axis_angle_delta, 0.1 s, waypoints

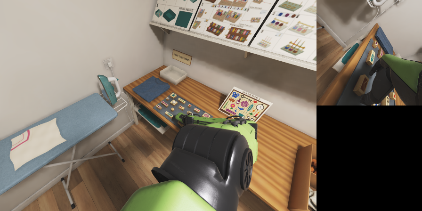R 268 -575 48, -8 -37 -93, 98 -19 0, 38, tips 15 11 125, 14 83 125, 6 44 74, -10 40 66. Base. Head -52 49. Camera 97 -62 829, 41 -52 -75, -78 -62 0

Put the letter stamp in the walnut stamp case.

position: 0.2 0.2 -1.3; rotation: -0.68 -0.42 0.60 0.1; gripper: 3.8; thumb: 0.0 0.0 0.0; index: 0.0 0.0 0.0; middle: 0.0 0.0 -0.1; ring: 0.0 0.0 -0.1
base: 0.0 0.0 0.0
head: 0.1 0.0
